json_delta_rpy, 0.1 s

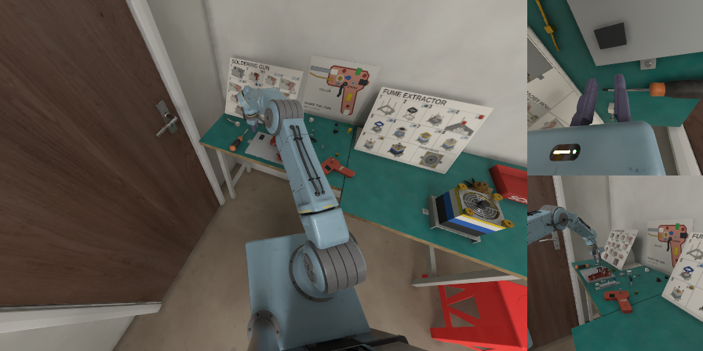R 758 112 59, 10 -11 -99, -83 53 -14, 25. Head -9 55. Camera 11 174 688, 57 -9 -82, -15 -99 0

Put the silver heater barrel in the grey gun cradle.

{"arm": {"position": {"x": -2.1, "y": 2.0, "z": 0.5}, "rotation": {"roll": 2.8, "pitch": 0.8, "yaw": -7.2}}}
